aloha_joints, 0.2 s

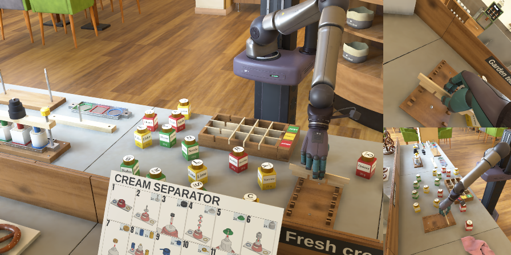R joints -68 63 -41 83 49 15 -1, 553 397 62, 0 0 -100, 97 24 0, 1, tips 16 39 124, 23 56 125, 6 55 125, -10 40 63, -21 39 56. Torso joints 672. Base. Camera 1737 700 881, -74 -47 -48, -51 86 -5
[-1.193, 1.102, -0.711, 1.445, 0.849, 0.259, -0.026, 0.01, 0.016, 0.039, 0.124, 0.023, 0.056, 0.125, 0.006, 0.055, 0.125, -0.010, 0.040, 0.063, -0.021, 0.039, 0.056, 0.672, 0.000, 0.000, 0.000]

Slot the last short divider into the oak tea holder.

[-1.113, 0.913, -0.605, 1.566, 0.804, 0.218, -0.204, 0.00, 0.016, 0.048, 0.121, 0.023, 0.053, 0.124, 0.006, 0.049, 0.122, -0.010, 0.040, 0.060, -0.021, 0.039, 0.054, 0.672, 0.000, 0.000, 0.000]
